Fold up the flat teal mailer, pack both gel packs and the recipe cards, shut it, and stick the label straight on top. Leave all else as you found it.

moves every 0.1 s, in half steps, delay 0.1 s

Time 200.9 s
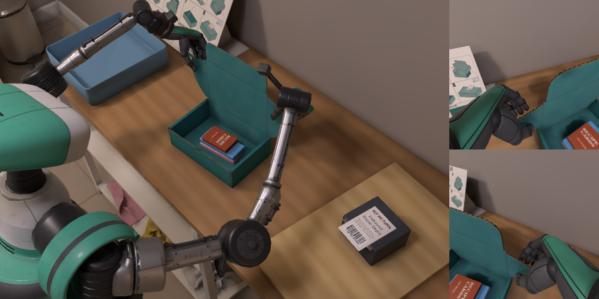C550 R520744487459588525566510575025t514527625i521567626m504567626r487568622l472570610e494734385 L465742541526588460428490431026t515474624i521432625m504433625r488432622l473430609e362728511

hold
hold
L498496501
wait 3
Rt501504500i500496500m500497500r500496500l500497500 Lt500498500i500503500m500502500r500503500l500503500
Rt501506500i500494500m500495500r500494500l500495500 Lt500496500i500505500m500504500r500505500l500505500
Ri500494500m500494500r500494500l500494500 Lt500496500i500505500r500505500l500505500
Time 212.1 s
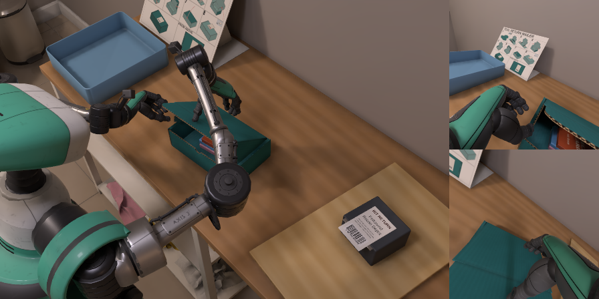C550 R476745491478596484578527556094t515493624i521602626m504602626r488602621l473600605e487714404 L437757511573567508505507400026t515474625i521433625m504433625r487432622l473431610e323732508

L467484570509558524500
L497478566516560533500
Rt500499500 L525474557520560540500
Rt500499499 L538474551523560541500
L542476544525560543500
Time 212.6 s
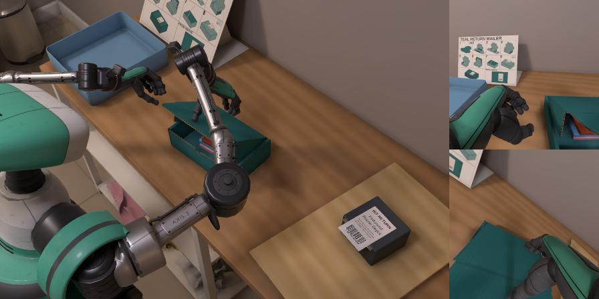C550 R476745491478596484578527556095t515492624i521602626m504602626r488602621l473600605e487714404 L436753525549586486454512412026t515474625i521433625m504433625r487432622l473431610e316724506

L543478539527560540500e582488532
L548482534528560538500
Rt500501501 L555486530529562535500
L560494520531564528500
L567498509531566520500
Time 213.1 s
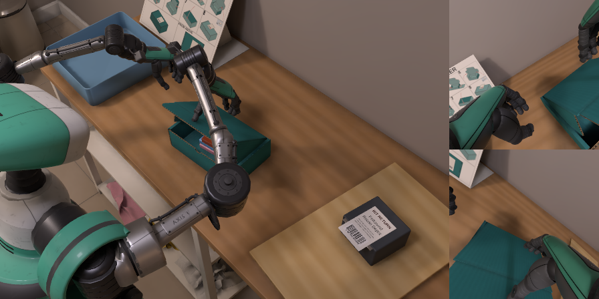C550 R476745491478596484578527556094t515493624i521602626m504602626r488602621l473600605e487715404 L446750533515598490416507446026t515474625i521433625m504433625r487432622l473431610e333722512

L572504497532568509500
L578510489530570504500
L581516484530570497500
R497502497 L584516479528570496500e578508489
R488516489507500489500 L584516479527570494500e580508482
